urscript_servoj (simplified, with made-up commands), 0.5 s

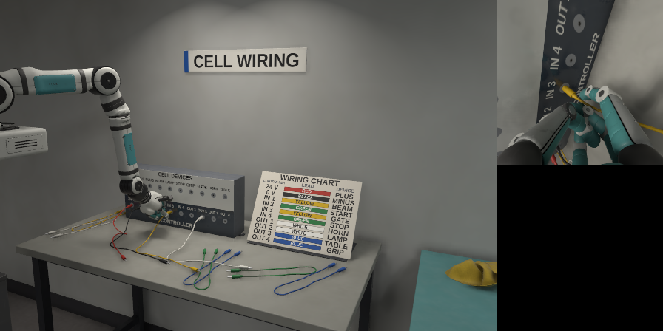R joints 21 77 95 -20 -40 -140, 659 -170 73, 73 -4 -68, -51 62 -59, 20, tips 0 28 99, 13 -5 146, -7 -11 121, -8 10 146, -26 -8 109. Torso joints 953. Base. Camera -720 -1227 643, 89 42 -20, 43 -90 1
servoj([0.3671, 1.3464, 1.6659, -0.3536, -0.7016, -2.4469])
rq_move(222)
set_thumb([0.000, 0.028, 0.099])
set_index([0.013, -0.005, 0.146])
set_middle([-0.007, -0.011, 0.121])
set_ring([-0.008, 0.010, 0.146])
set_little([-0.026, -0.008, 0.109])
set_torso([0.953])
set_base([0.000, 0.000, 0.0000])

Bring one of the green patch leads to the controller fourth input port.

servoj([0.4096, 1.2707, 1.7613, -0.3931, -0.7221, -2.4567])
rq_move(218)
set_thumb([0.000, 0.028, 0.100])
set_index([0.014, -0.005, 0.146])
set_middle([-0.009, -0.013, 0.118])
set_ring([-0.008, 0.011, 0.147])
set_little([-0.026, -0.008, 0.108])
